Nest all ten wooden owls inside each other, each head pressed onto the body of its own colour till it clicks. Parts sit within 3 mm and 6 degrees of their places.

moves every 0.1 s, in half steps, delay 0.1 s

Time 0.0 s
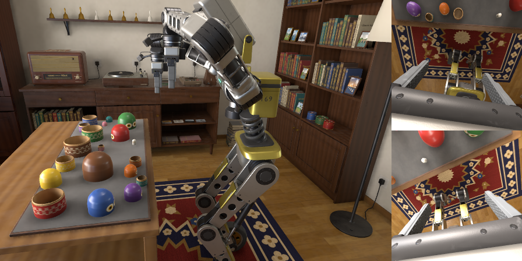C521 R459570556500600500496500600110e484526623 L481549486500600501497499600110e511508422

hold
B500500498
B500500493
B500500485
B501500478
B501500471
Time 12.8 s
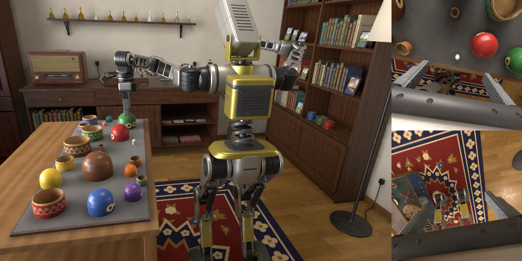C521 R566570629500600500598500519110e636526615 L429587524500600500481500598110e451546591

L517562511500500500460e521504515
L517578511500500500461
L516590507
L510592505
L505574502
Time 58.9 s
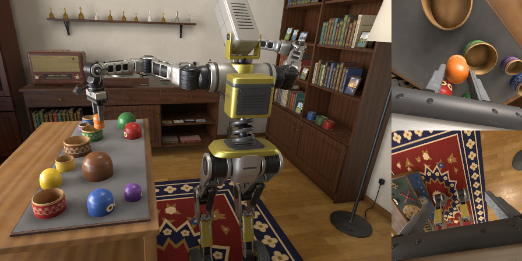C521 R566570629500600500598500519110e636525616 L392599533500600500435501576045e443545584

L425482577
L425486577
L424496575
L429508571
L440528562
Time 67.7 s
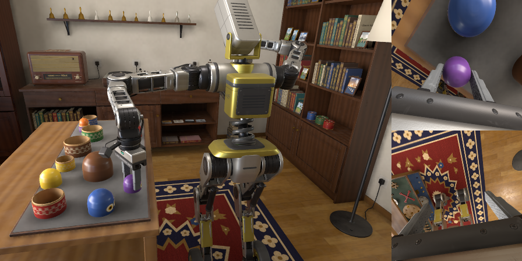C521 R566570629500600500598500519110e636525616 L454615429500600500435500576054e430553498

L465454587
L462472594
L457484598
L452492598
L452496598e493500610
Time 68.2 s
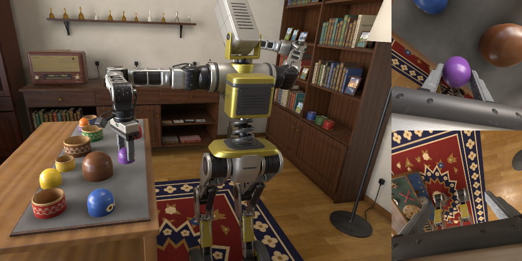C521 R566570629500600500598500519110e636525616 L444603452499600499435500576054e422549522

L452498598
L450498597
L447498596
L444498595
L444498593
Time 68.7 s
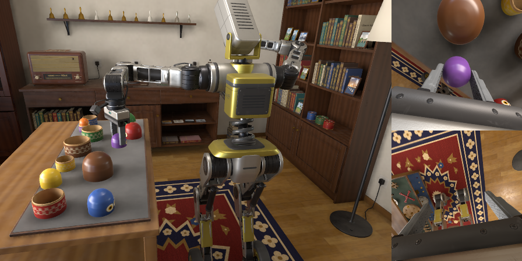C521 R566570629500600500598500519110e636525615 L430602479500600499435500576054e424549552

L441498592
L439498590
L439498590e541504566
L438498589e540506558
L435496587e534504545
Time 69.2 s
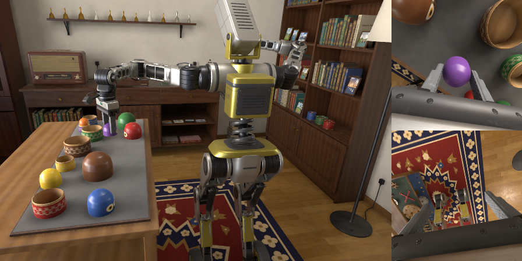C521 R566570629500600500598500519110e636525615 L413602505500600500435500576054e435549574

L433496586
L432498584
L431498583
L429498583
L427498582
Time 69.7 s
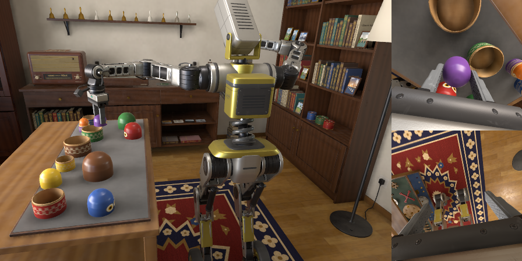C521 R566570629500600500598500519110e636525615 L395601529500600500435500576054e443549584

L426498580
L425496578
L425498577
L423502573
L427508567
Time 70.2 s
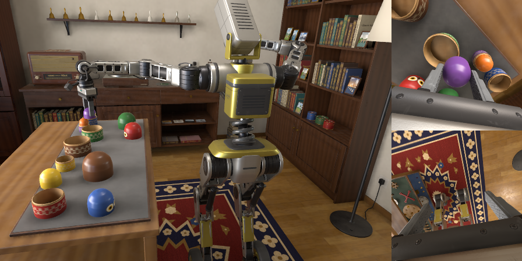C521 R566570630500600500598500519110e636525615 L375600552501600499435501576054e440549581

L447520546
L469526525
L487518510
hold
L499500498
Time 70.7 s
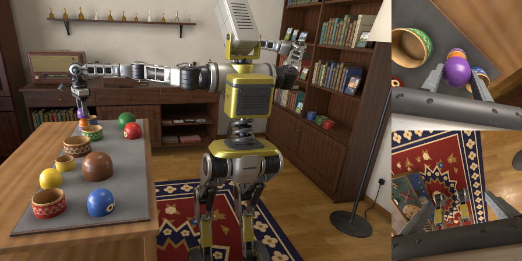C521 R566570629500600500598500519110e636526615 L363605563500600500435500576054e434551573

hold
L499502498
L499516498
L499532498
L499540498
L499538498e499510498
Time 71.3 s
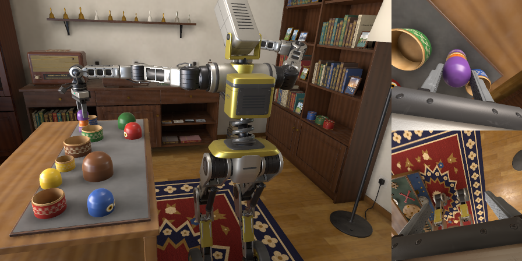C521 R566570629500600500598500519110e636526615 L363608563500600500435500576054e434553573

L500530500e499508498
L500520500
L500516500
L500514500
L500510500
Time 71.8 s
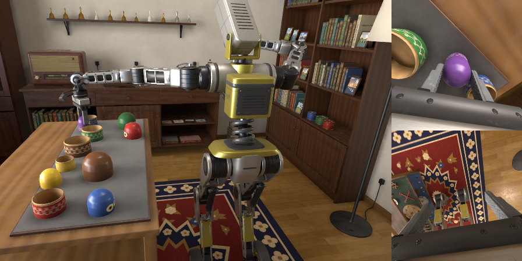C521 R566570629500600500598500519110e636526615 L362616562500600500435500576054e434556573

hold
hold
L500506500499500498510
L500502500499500498506
L500492500500500500500
L500476500
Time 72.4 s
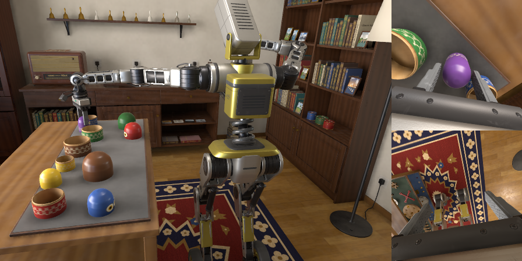C521 R566570629500600500598500519110e636526615 L362616563500600500435500576060e434556572

L500480500
L500494500500500500483
L500502500
L500504500
L500508500
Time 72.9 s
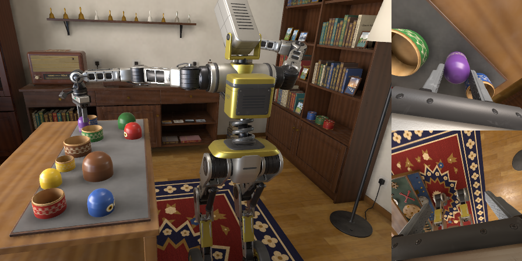C521 R566570629500600500598500519110e636526615 L362613562500600500435500576051e434555573

L500512500500500500491
L500520500
L500526500
L500526500
hold
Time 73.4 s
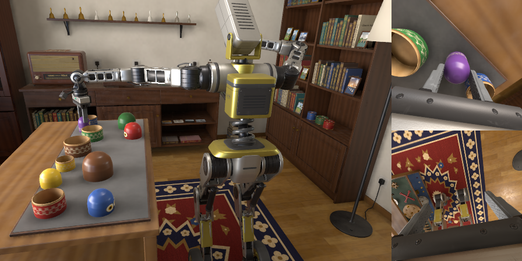C521 R567570629500600500598500519110e636525615 L363614562499600500435499576051e434555573

hold
L498520501499500498510
L498518501499500498509
hold
L502498499
L502500499500500500483
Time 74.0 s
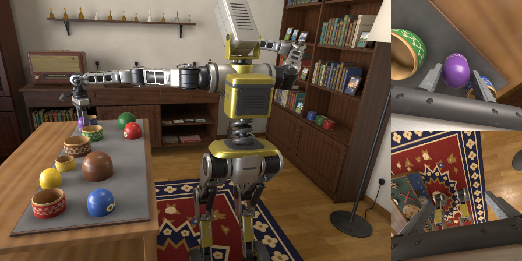C521 R566570629500600500598500519110e636526615 L362616562500600500434500576060e434557573

hold
hold
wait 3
L499480498
L502458493
L505442479
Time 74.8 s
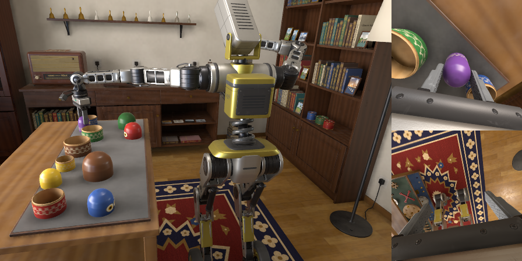C521 R566570629500600500598500519110e636526615 L362614562500600500435500576054e434556573

L508436465
L511442444e499466496
L515452428e492470490
L517466412e492480486
L520476402
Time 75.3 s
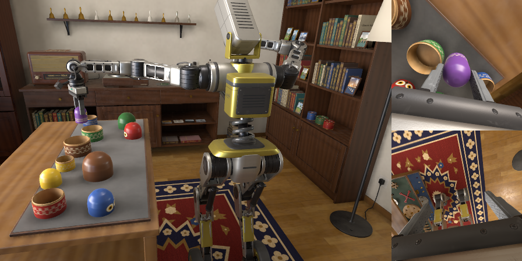C521 R566570629500600500598500519110e636525616 L365599550500600500435500576054e434547573

L521486395
L521494393
L521496395
L521498395
L521498395
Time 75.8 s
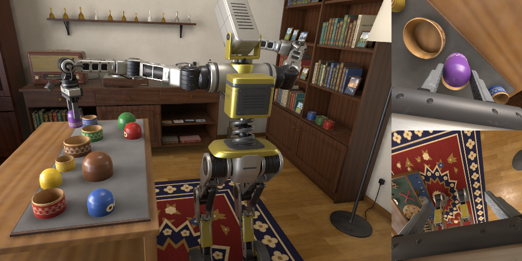C521 R566570629500600500598500519110e636525615 L371595522500600500435500576054e429546564

L521498395
L521498395e480494437
L521498395
L521500395
L520506398
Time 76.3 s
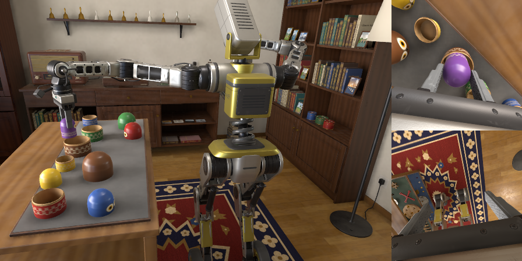C521 R566570629500600500598500519110e636525616 L377594492500600500434500576054e423546547

L519520405
L516532419
L510538449
L505536474
L502522493
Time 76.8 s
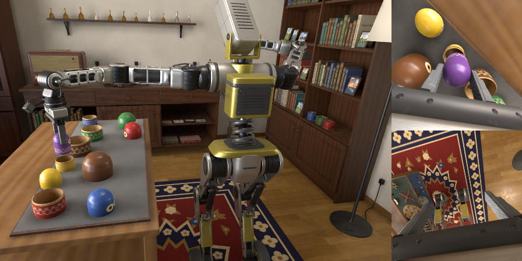C521 R566570629500600500598500519110e636525616 L381601469500600501434500576054e421548529

hold
L500500500
L500500500
hold
L503506501
L504514500
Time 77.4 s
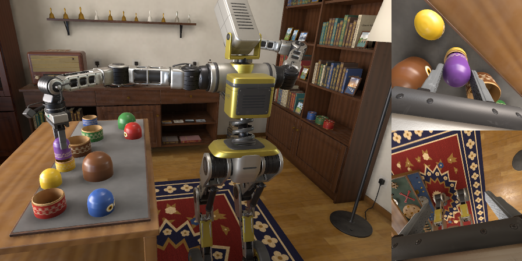C521 R566570629500600500598500519110e636525616 L381604468500600500435500576054e421548529

L502518499
L500520500
L500524500
L500526500
L500524500
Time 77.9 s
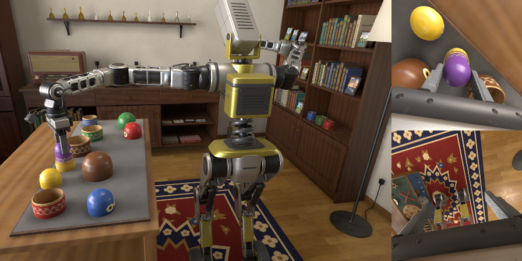C521 R566570629500600500598500519110e636525616 L382609468500600500434500576054e421548529

L500520500
L500516500
L500512500
L500508500
hold
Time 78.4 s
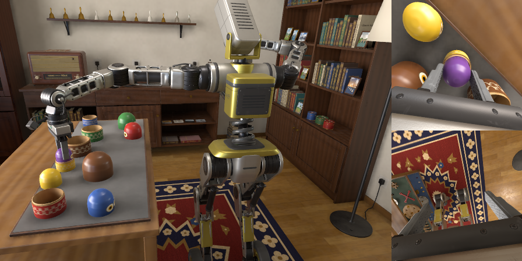C521 R566570629500600500598500519110e636525616 L382614468500600500435500576054e421549528

hold
L500500500500500500512
hold
hold
hold
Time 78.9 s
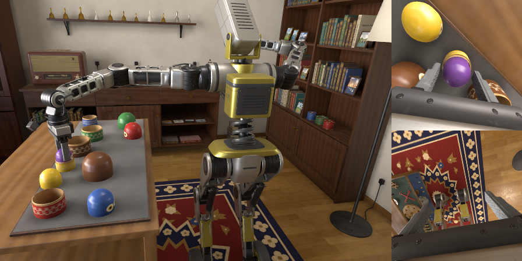C521 R566570629500600500598500519110e636525616 L382615468500600500434500576066e421549528

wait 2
L494486496500502500513
L486474491498504501500
L474472478497510503500
L465476464497514503500
L464484456498518505500
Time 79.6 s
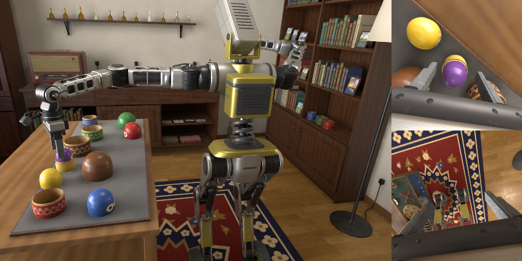C521 R566570630500600500598500519110e636525616 L378610465498600499439500579079e422549525

L470492451496520506500
L482496447495522508500
L498500445495524508500
L522502442497524510500
L541504441497524510500
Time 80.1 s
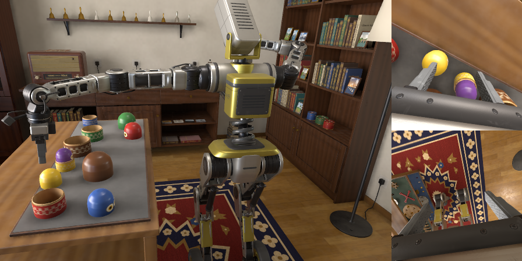C521 R566570629500600500598500519110e636525616 L373608451492600496457500590079e425551508

L542508454497520508500
L532512472497512503500
L519508488498506501500
hold
hold
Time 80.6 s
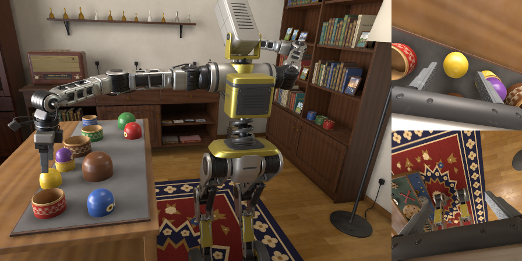C521 R566570629500600500598500519110e636525616 L382610442487599495469500595079e426551507

hold
L500520500
L503540501
L502548499
L500544500
L500534500
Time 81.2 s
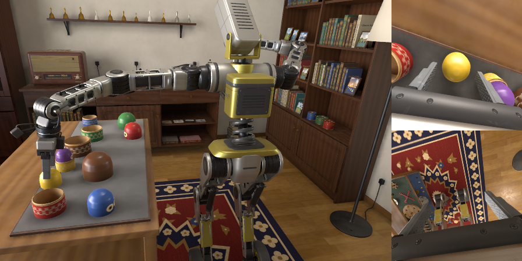C521 R566570629500600500598500519110e636525616 L382617442487599495469500595079e426552506

L500522500
L500512500
hold
hold
L500498500500500500473
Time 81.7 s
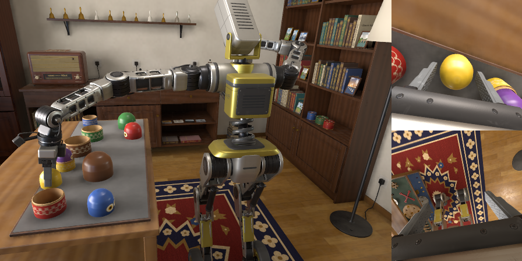C521 R566570629500600500598500519110e636525616 L382623442487599495469500595079e426554505

hold
L500500500
hold
hold
hold
L500482500
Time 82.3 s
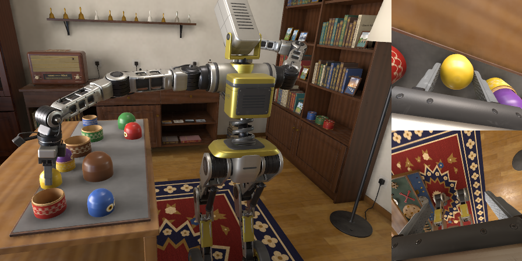C521 R566570629500600500598500519110e636525616 L382623442487599495469500595064e426554505

L500460500
L500436500
L500420500
L501424502
L501438508
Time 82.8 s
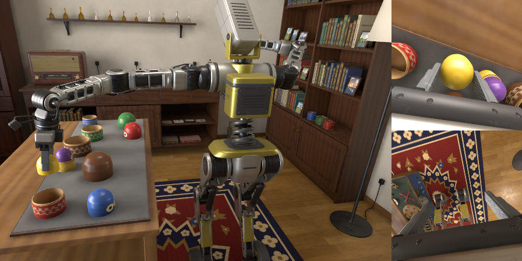C521 R566570629500600500598500519110e636525615 L382607442487599495469501595064e425551507

L500454522500504500500
L499470535500506500500
L499484554502508499500
L499494569502510499500
L499502580500510500500
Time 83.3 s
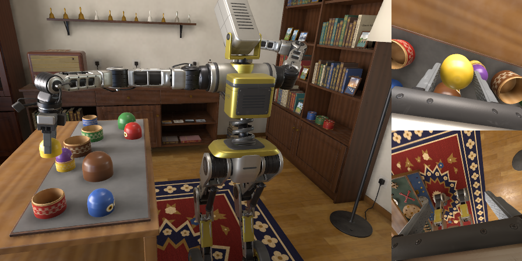C521 R566570629500600500598500519110e636525616 L382598452486599496474500596064e423549516

L500510582500510500500
L501514564499510498500
L501514540
L499508520502502499500
hold
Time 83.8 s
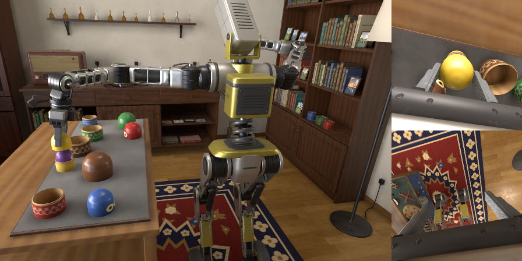C521 R566570629500600500598500519110e636525616 L382600468486599497481501598064e421549535

hold
hold
L501520497
L501540497
L499546498
